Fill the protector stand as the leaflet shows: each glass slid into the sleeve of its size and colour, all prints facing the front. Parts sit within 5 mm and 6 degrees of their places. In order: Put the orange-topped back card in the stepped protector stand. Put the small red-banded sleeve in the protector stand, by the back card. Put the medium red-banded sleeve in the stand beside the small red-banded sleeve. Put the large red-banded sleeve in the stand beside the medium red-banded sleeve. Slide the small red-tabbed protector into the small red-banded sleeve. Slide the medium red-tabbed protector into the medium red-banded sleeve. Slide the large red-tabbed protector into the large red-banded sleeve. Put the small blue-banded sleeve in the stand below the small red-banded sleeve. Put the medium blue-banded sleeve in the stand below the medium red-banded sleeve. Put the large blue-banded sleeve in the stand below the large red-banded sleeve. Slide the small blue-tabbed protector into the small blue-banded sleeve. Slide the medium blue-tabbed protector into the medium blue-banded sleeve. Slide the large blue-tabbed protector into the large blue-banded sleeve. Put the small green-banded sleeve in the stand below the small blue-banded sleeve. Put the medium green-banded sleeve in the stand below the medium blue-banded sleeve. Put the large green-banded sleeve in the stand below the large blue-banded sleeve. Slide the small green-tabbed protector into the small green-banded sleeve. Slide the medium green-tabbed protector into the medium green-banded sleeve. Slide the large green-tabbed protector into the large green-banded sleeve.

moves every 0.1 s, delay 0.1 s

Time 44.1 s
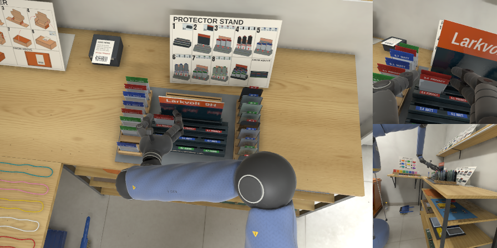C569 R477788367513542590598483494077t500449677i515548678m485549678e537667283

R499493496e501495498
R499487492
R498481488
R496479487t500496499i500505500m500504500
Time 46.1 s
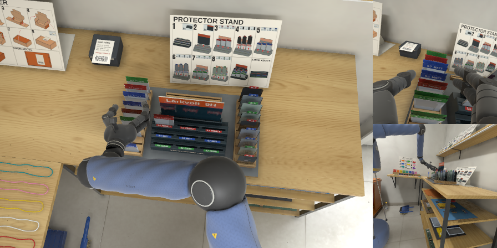C569 R447790377512543589599485494089t500444677i515555678m485555678e514677284

R499508500501500500500t500503500i500497500m500497500
R499512500e501520509
R499514499e508526513
R500512499t500502500i500498500m500498500e507523511
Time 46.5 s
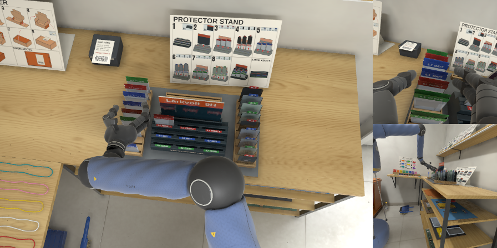C569 R447794377512542590599485493084t500446677i515553678m485553678e516683287

R499509499t500501500i500499500m500499500
R498503499
hold
hold
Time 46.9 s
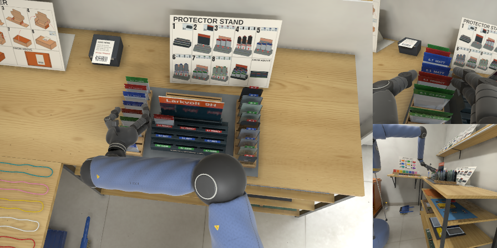C569 R447797378512542590599485494082t500447677i515552678m485552678e516686288

Rt500505500i500495500m500495500
hold
Rt500500499i500499500m500499500
Rt500503500i500498500m500498500
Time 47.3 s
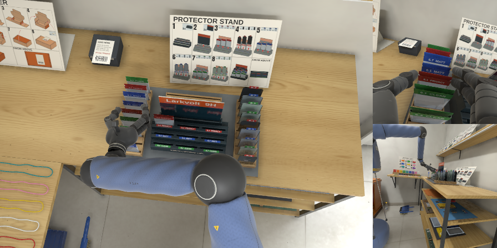C569 R447797378512542590599485494077t500449677i515548678m485549678e516686288

hold
Rm500497500
Rt500503500i500498500m500496500
Ri500498500
hold
R500495498m500496500
R499487498i500499500
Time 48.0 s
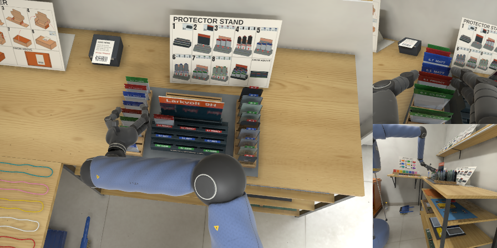C569 R447797377512542590599485494073t500451677i515546678m485548678e516686288

R499478499
R499470499
R501461498
R505452497
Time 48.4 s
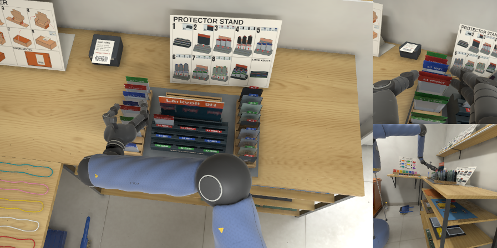C569 R447785377512542590599485494073t500451677i515545678m485548678e519678286

R510446496
R512445495e521466487
R516447493m500497500
R518449490
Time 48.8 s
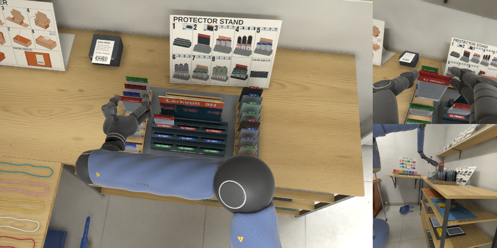C569 R452763375512542590599486494073t500451677i515545678m485548678e529663280

R526454487
R533462484m500496500
R541471482
R547481483e544482489
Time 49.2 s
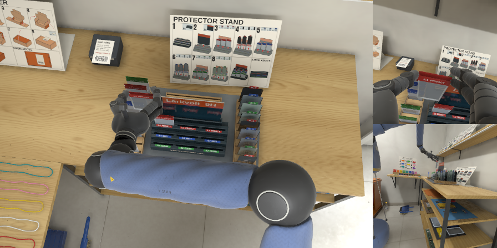C569 R467746369512542590599486494073t500451677i515545678m485548678e546651274

R550492485
R551501488
R550511491
R548518494
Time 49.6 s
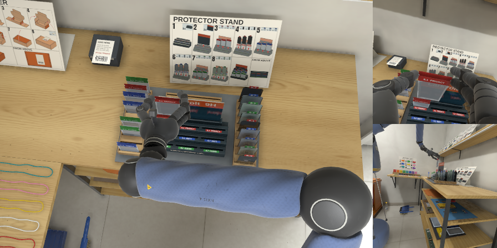C569 R489746364511542590599486494073t500451677i515545678m485548678e566648270

R538526497e530513504
R525533499m500497500
R510536501500501499500
R500537501
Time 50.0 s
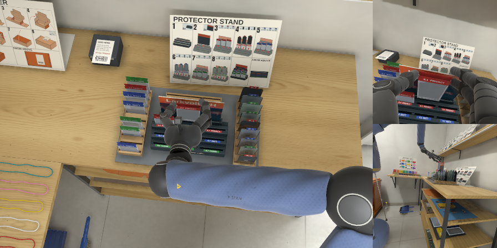C569 R501760364512542590599485494073t500451677i515545678m485549678e573654274

R496532500
R497521499
R499510498
hold
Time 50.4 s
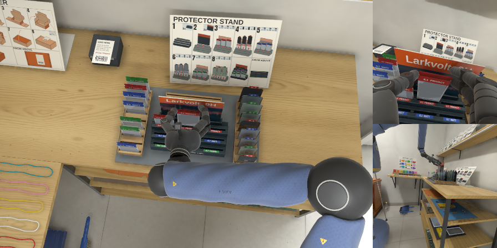C569 R500771365513542590599485493073t500451677i515545678m485549678e569660278

hold
hold
hold
hold
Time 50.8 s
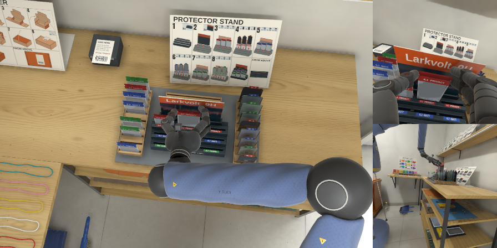C569 R500771364513542590599485493073t500451677i515545678m485549678e569660279

R499500500
R498501500
R498502500
R498503500e498503502
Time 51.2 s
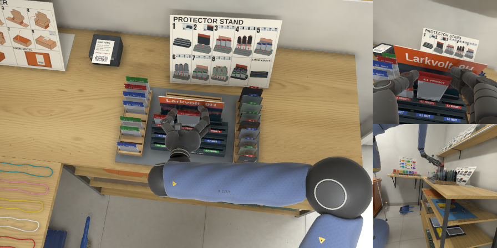C569 R500772365513542590599485493073t500451677i515545678m485549678e569661279

R499502500
R499501499
R499502498
R499503499
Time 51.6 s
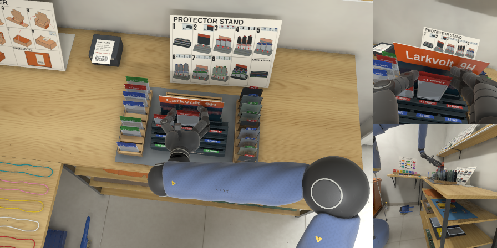C569 R500773365513542590599485493073t500451677i515545678m485549678e568661279

R499504499
R499504499
hold
hold
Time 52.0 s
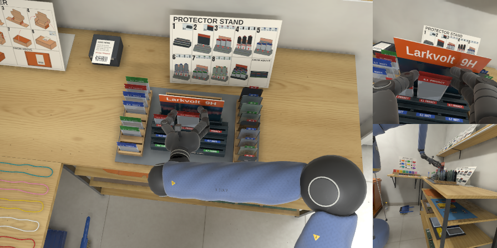C569 R500775365513542590599485493073t500451677i515545678m485549678e567663280

hold
R499503498
R499508497
R499511497
R499510497t500502500
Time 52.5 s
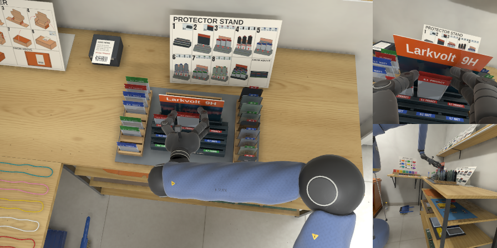C569 R500778365513542590599485493073t500451677i515545678m485549678e566665281

R499506498t500501500m500499500
Rt500499500i500501500m500501500
Rt500498500i500503500m500502500
Rt500496500i500504500m500504500
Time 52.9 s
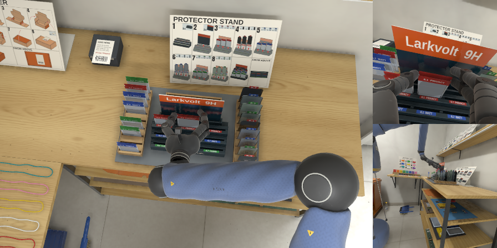C569 R500781365513542590599485493074t500450677i515545678m485549678e566666282

Rt500496500i500505500m500504500
Ri500505500m500502500
hold
hold
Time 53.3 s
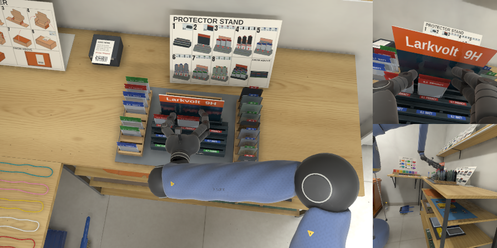C569 R500780365513542590599485493083t500447677i515551678m485553678e566666282

hold
hold
hold
hold
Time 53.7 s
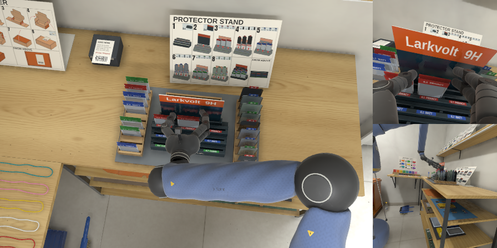C569 R500780365513542590599485493083t500446677i515552678m485553678e566666282

R499493496
R499486492
R498481488
R495479485t500495500i500505500m500504500
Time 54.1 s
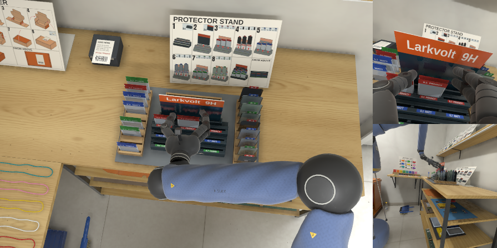C569 R500776362512542590599485493083t500446677i515552678m485553678e567663280

R484481485t500494500i500506500m500505500e487488495
R471485488e473491498
R458491492e461497502
R450494496e456502503
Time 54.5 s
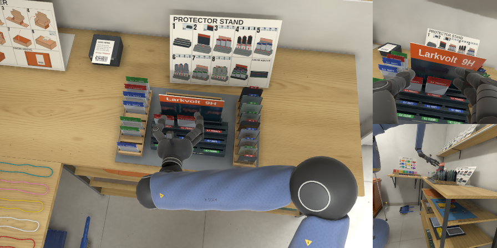C569 R489770358512542590599485494094t500441677i515557678m485557678e556658279

R448498501e454507504
R447501505500500500500e453509504
R449503512e447502497
R451504519e451504496
